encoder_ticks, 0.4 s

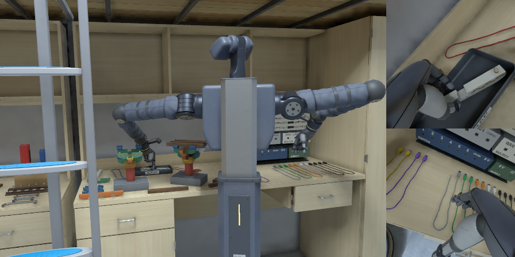R joints 15 101 -35 128 88 -36 23, 383 -325 156, -18 20 -96, 96 26 -12, 96, tips 15 -12 123, 21 106 124, 4 106 125, -13 107 122, -28 104 102. L joints 68 81 -99 86 95 -21 0, 507 506 36, 2 -9 -100, -100 4 -2, 13, tips 15 -27 125, 15 -67 126, 7 -43 74, -10 -41 65, -21 -39 59. Torso joints 677. Base. Camera -1314 23 478, 99 12 -11, 12 -99 -2
2222,3194,1647,3505,3054,1643,2307,96,15,-12,123,21,106,124,4,106,125,-13,107,122,-28,104,102,2823,2970,918,3025,3127,1813,2047,13,15,-27,125,15,-67,126,7,-43,74,-10,-41,65,-21,-39,59,677,0,0,2048

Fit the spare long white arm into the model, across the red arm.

2222,3195,1646,3505,3055,1643,2308,96,15,-12,123,21,106,124,4,106,125,-13,107,122,-28,104,102,2867,3026,954,3085,3040,1733,2157,17,15,-24,125,15,-69,126,7,-43,74,-10,-41,65,-21,-39,59,677,0,0,2048
